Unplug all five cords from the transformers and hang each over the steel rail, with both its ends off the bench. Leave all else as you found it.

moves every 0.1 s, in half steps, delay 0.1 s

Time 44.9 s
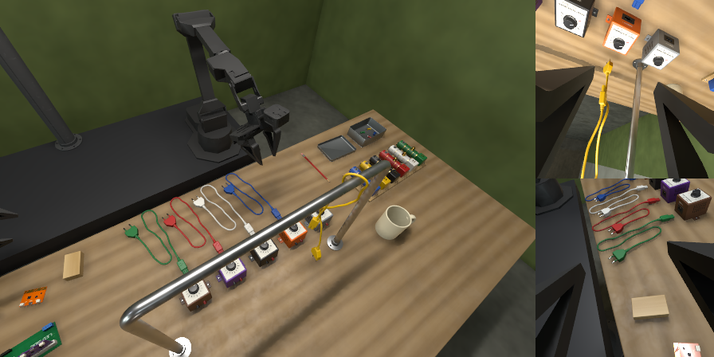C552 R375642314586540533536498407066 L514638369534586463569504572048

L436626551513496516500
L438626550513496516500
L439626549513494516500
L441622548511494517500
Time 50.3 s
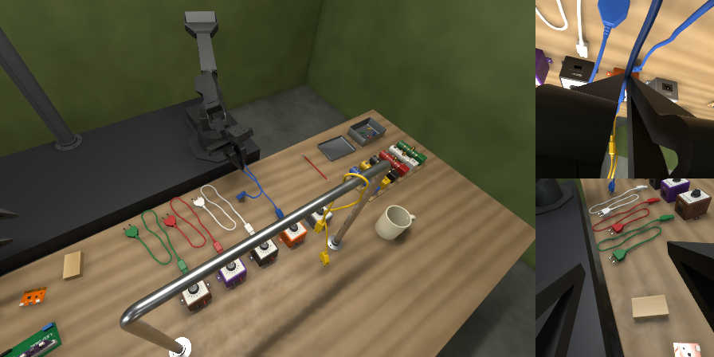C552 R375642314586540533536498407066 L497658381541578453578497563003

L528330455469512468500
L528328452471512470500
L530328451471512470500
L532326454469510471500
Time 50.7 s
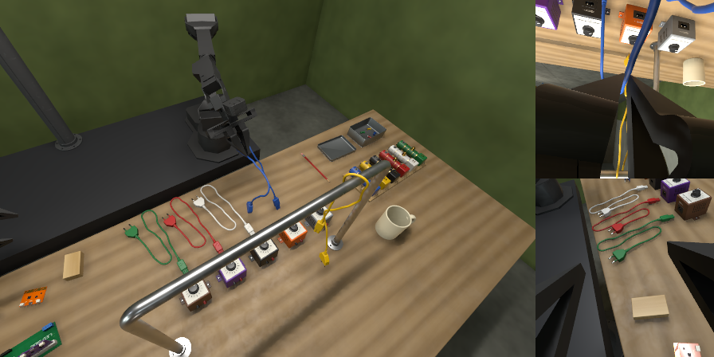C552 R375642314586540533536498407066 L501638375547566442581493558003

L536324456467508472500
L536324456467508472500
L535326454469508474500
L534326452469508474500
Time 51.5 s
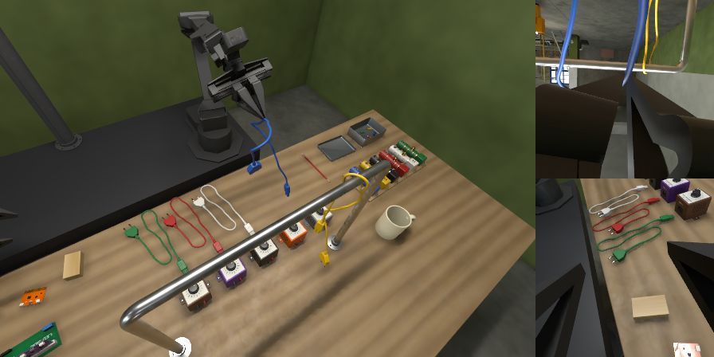C552 R375642314586540533536498407066 L510590361554534423584486552003

L533322461467508475500
L533324458467508475500
L537334444467506481500
L547350431467506485500
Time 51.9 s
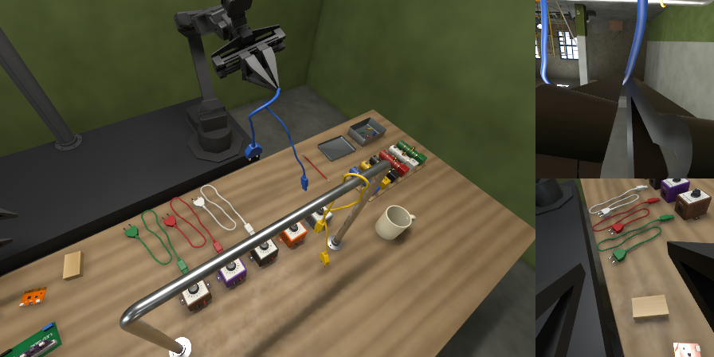C552 R375642314586540533536498407066 L515567354552516416585482550003

L559378411469504497500
L569404398472502507500
L575434386475500517500
L578456381478500523500
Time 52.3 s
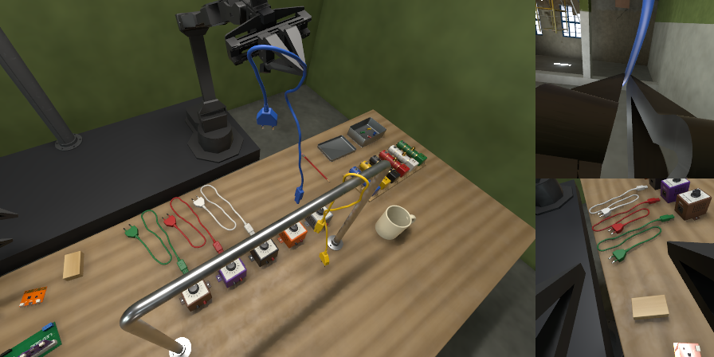C552 R375642314586540533536498407066 L525551336551504414586491550003

L580474376480498526500
L582486378483498527500
L578500381484498525500
L572514386489498524500
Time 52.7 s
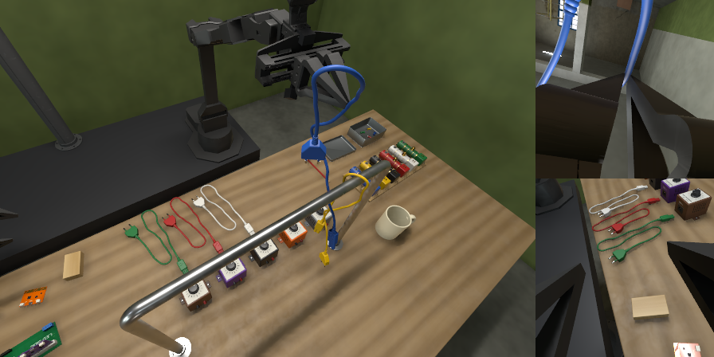C552 R375642314586540533536498407066 L536551318550506414586506551003

L561536407502498524500
L545558435517498525500
L525572470529500523500
L508576501536500520500
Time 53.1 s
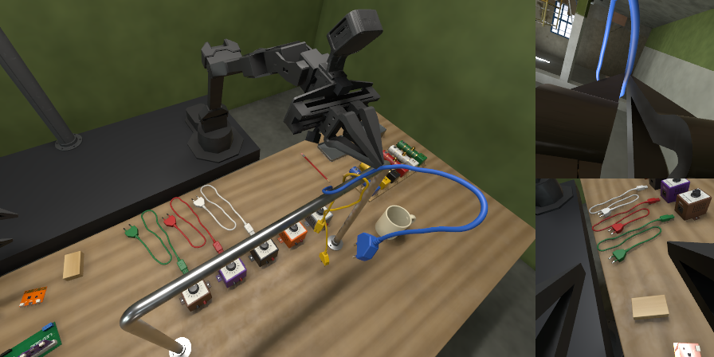C552 R375642314586540533536498407066 L546562301549518415584516552003

L498574520541500519500
L493572526543502515500
L491562528538502513500
L492548525532502508500
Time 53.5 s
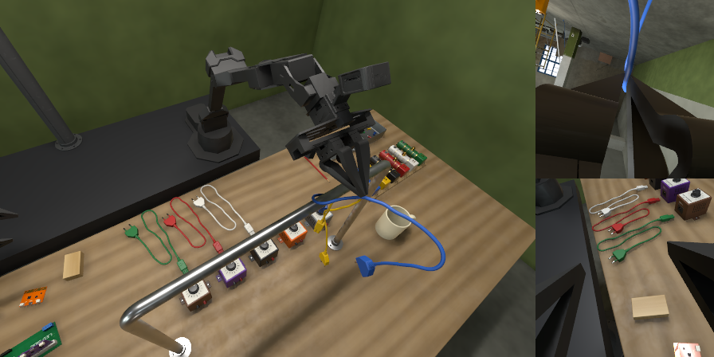C552 R375642314586540533536498407066 L545578302545544422583513555003

L495522519518502503500
hold
L498482510500500497500
L499478508
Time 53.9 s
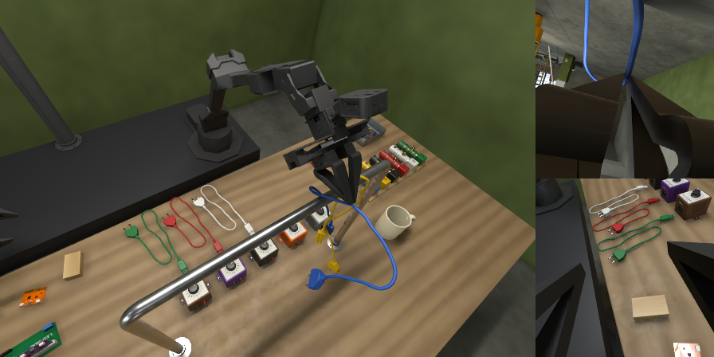C552 R375642314586540533536498407066 L545585304542555428583509555003

hold
hold
L499472506495500497540
L499472506495500497540
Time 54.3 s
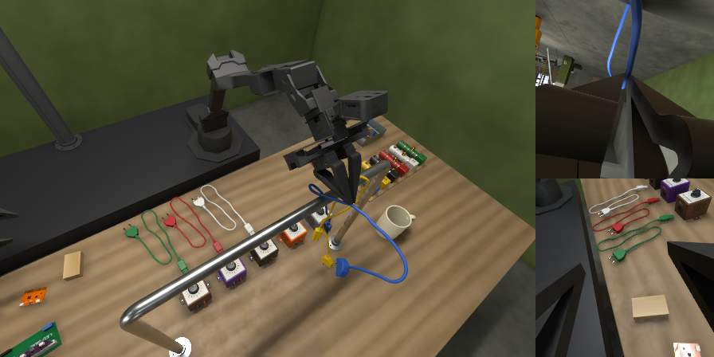C552 R375642314586540533536498407066 L545586304542556429583509555003

L499472506495500497539
hold
hold
hold
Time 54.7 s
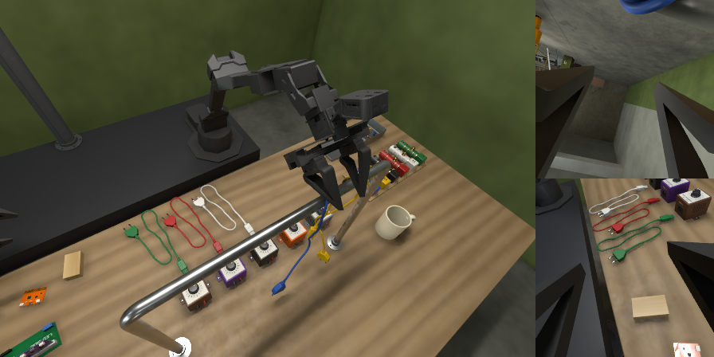C552 R375642314586540533536498407066 L545586304542556429583509555048

hold
L491462518495502494500
L484448534498504491500
L465426562500506487500
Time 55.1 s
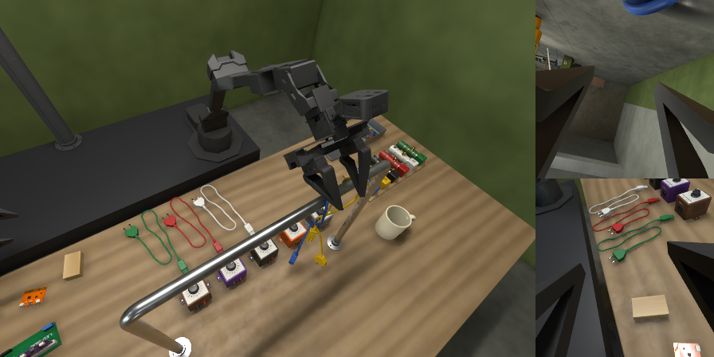C552 R375642314586540533536498407066 L545586304542557429583508555048

L447402591502508486500
L430402618503508488500
L420424631505508491500
L416464634506504498500
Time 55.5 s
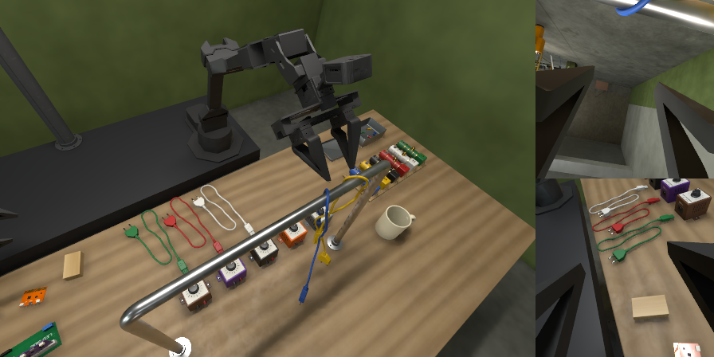C552 R375642314586540533536498407066 L538578315541558430585502552048

L413500629508500504500
L414538610511496507500
L415568589510494510500
L417592569512492511500
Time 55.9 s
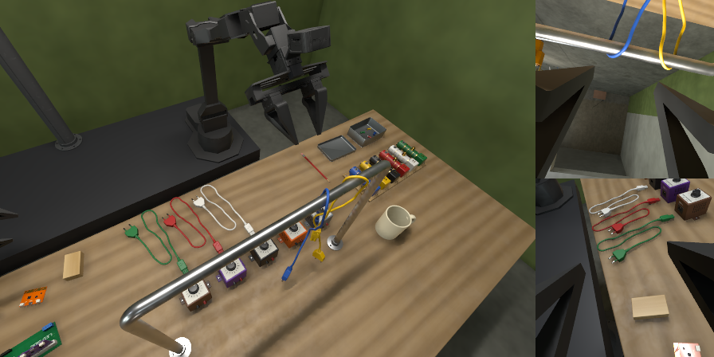C552 R375642314586540533536498407066 L527581334540564435585501553048

L421604558512492511500
L426608552512490511500
L428610550512490511500
L429610549510490512500
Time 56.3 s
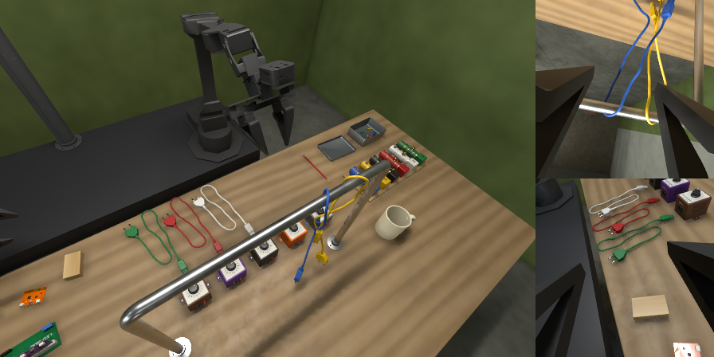C552 R375642314586540533536498407066 L515600343538573443582503558048

L429610549510490512500
L430608546510490512500
L430608546513492513500
L430608544513492513500
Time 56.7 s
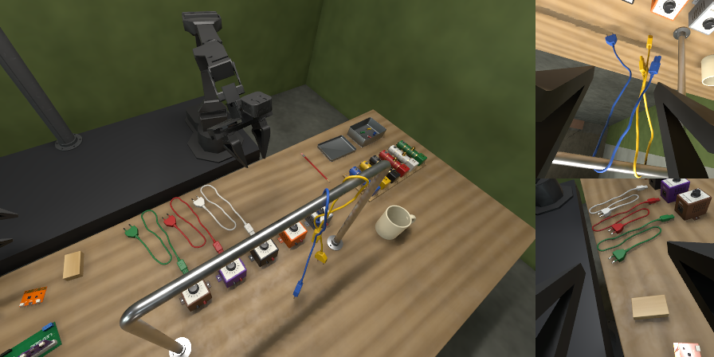C552 R375642314586540533536498407066 L505619350535580451577505563048

L430610544513492513500
L431612545510490512500
L431614545510490512500
L433616544510492512500
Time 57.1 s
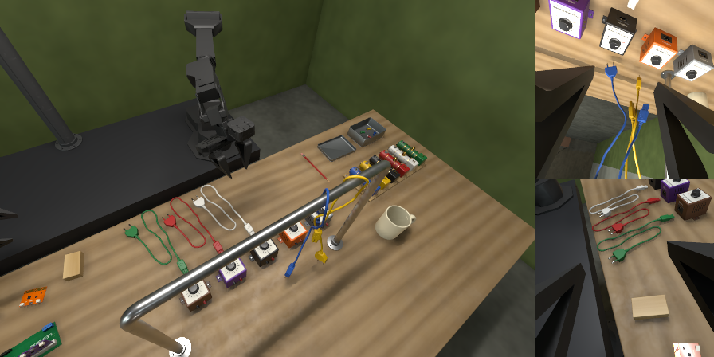C552 R375642314586540533536498407066 L494639357530587461573505568048

L433616541513492513500
L432616539513492513500
L430620541514492514500
L430622541514492514500
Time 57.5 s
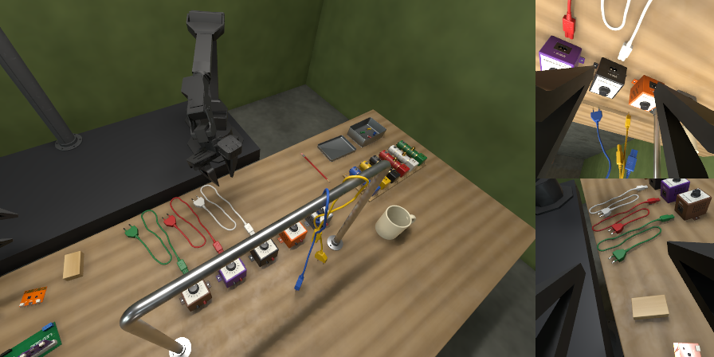C552 R375642314586540533536498407066 L484658364526592469568505573048

L434618540514492514500
L445598534512492511500
L459574525508494509500
L474544516
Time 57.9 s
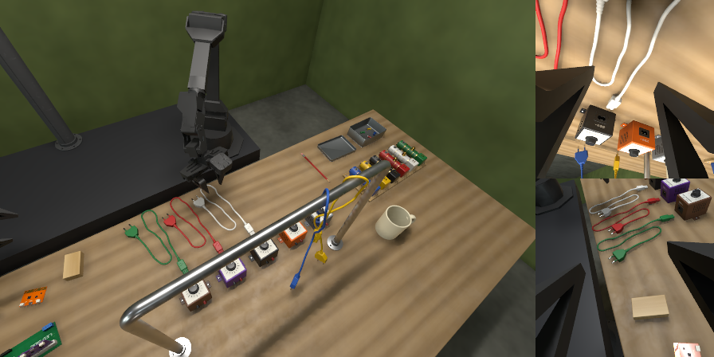C552 R375642314586540533536498407066 L474676370520595478564504577048

L487522506
hold
hold
hold
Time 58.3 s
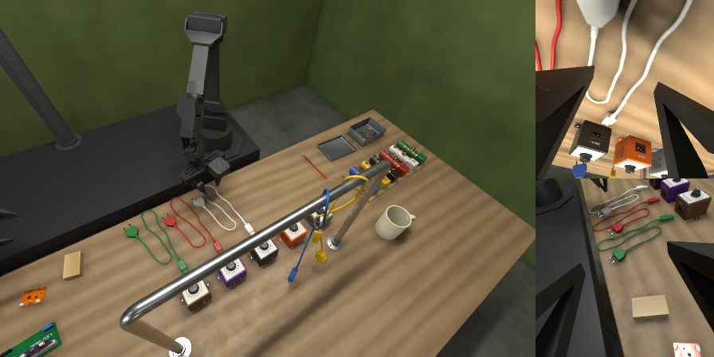C552 R375642314586540533536498407066 L472680372519596480563504578048

hold
hold
hold
hold
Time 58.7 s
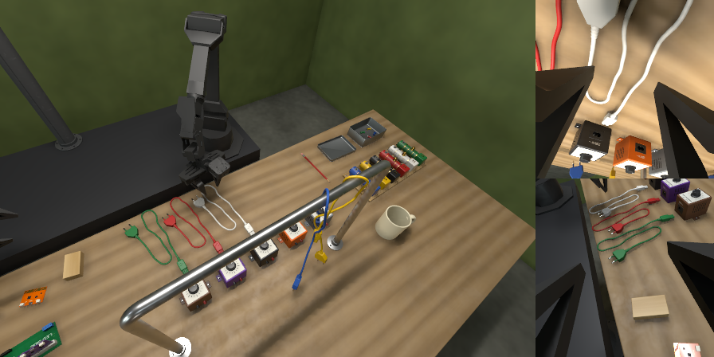C552 R375642314586540533536498407066 L472680372519596480563504578048

hold
hold
hold
hold
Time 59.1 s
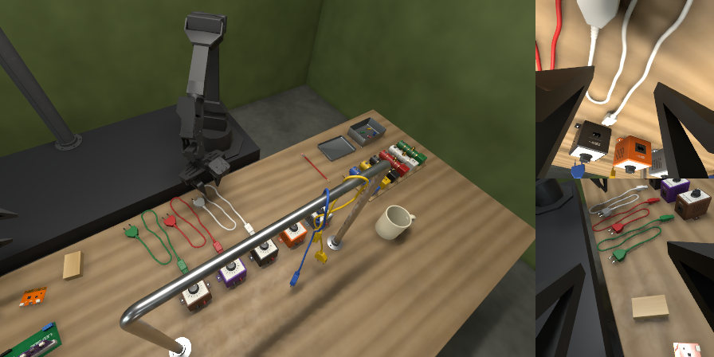C552 R375642314586540533536498407066 L472680372519596480563504578048

hold
L499514496500502500490
L501530494500502500477
L504548492
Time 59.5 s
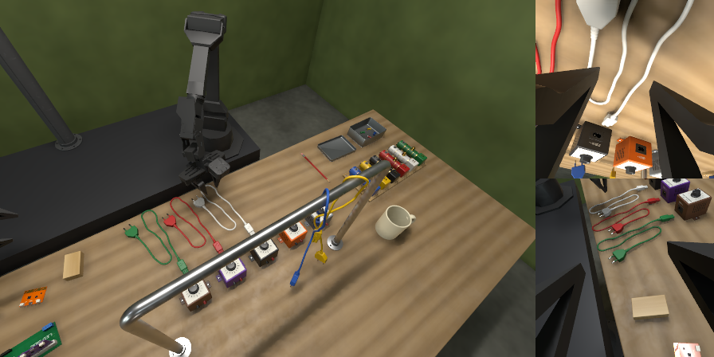C552 R375642314586540533536498407066 L472681372519596480563504578027

L507560489498500501495
L511558488
L511552488498500501497
L510542490
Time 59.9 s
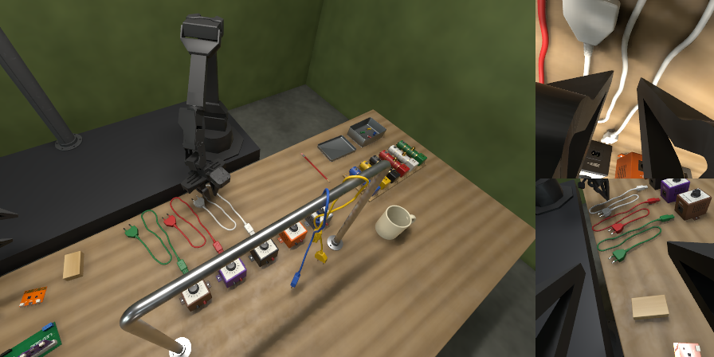C552 R375642314586540533536498407066 L472690371518596480563504577017

L508534491
L508524494
hold
hold
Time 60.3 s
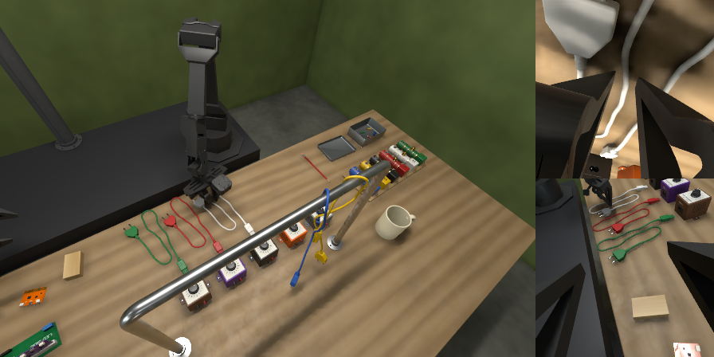C552 R375642314586540533536498407066 L473695370518596480564504577017

hold
L503498497500498500482
hold
hold
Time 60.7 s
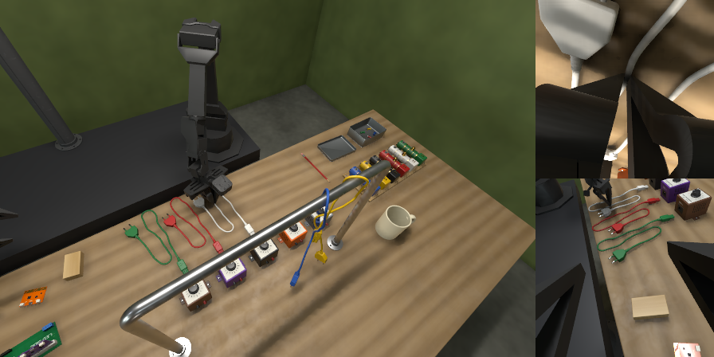C552 R375642314586540533536498407066 L474696370518596480564504577003

hold
L502498496497498500500
hold
hold
hold
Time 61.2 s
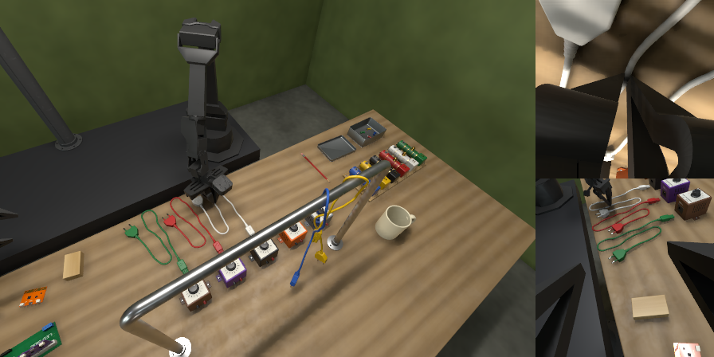C552 R375642314586540533536498407066 L474696370518596480563505577003

L502498499
L502494499499500498500
L503478497495504494500
L503454497491508489500
L501418494482516481500
